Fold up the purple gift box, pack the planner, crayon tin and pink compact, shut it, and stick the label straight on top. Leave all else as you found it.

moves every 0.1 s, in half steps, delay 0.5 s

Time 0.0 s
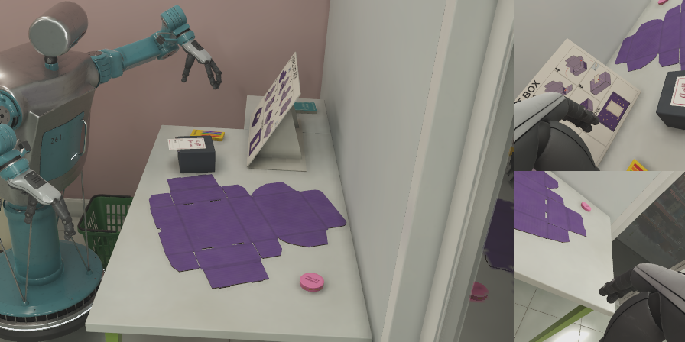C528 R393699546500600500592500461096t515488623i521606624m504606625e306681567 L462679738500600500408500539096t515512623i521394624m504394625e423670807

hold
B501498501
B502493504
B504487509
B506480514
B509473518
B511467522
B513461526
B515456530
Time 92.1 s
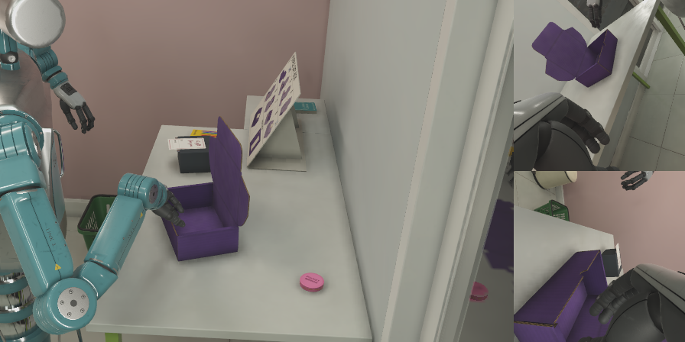C528 R464701564556579526468491594028t515525625i521568626m505569625e424690468 L376699681515599508416508554029t515475624i521432626m504431625e340585679

B501552463
B502556460
B502561458
B502564455
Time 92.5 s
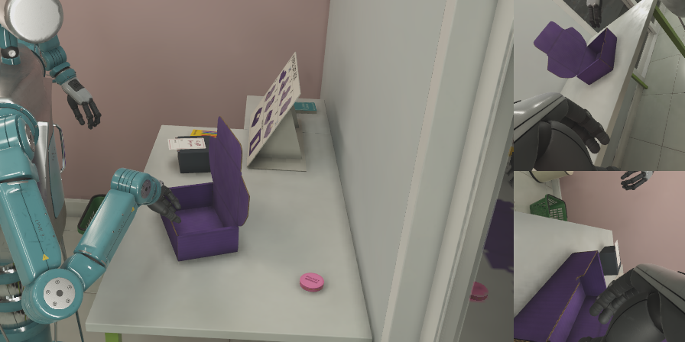C528 R461701569557579523473491596028t515525625i521568626m505569625e415690475 L380699691515599507419508558029t515475624i521432626m504431625e343585691

B502567453
B502569451
B503570451
B503570450
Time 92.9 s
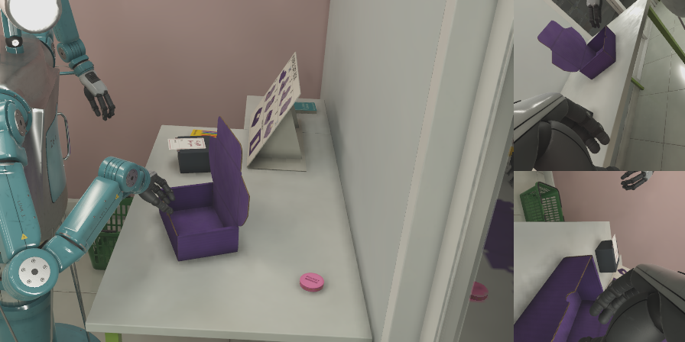C528 R455701580560579516484491598028t515525625i521568626m505569625e400690491 L388699709516599505426508567029t515475624i521432626m504431625e352585713

B503570450
B502570451
B502568453
B502565455
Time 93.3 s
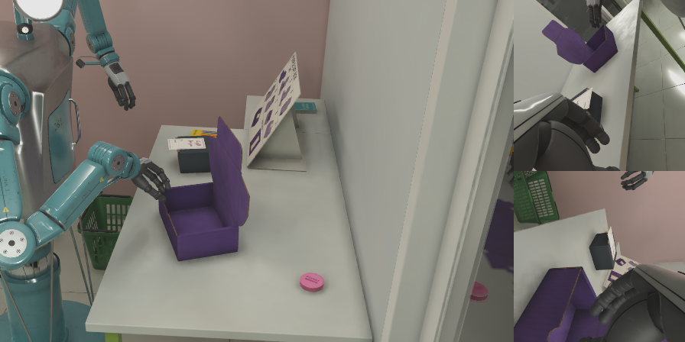C528 R450701594561579508498491600028t515525625i521568626m505569625e382690515 L402699732516599503437508577029t515475624i521432626m504431625e367585741

B502561457
B502557459
L500500500 B502553462
B501548466
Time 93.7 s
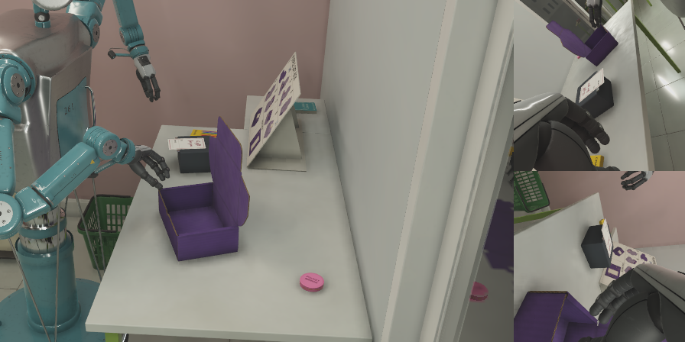C528 R447701610562579498514491599028t515525625i521568626m505569625e368690542 L421699753516599500449508586029t515475624i521432626m504431625e388585767

B500542471
B500536475
B501529479
B501522484
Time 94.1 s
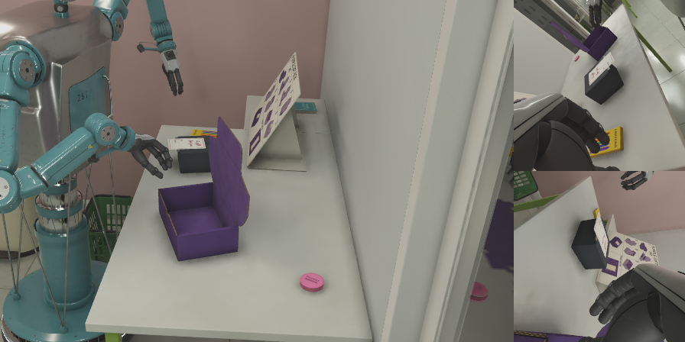C528 R446701624561579490527492596028t515525625i521568626m505569625e359690567 L440699770516599498461508592029t515475624i521432626m504431625e409585788

B500515490
B499508495
hold
B500501499
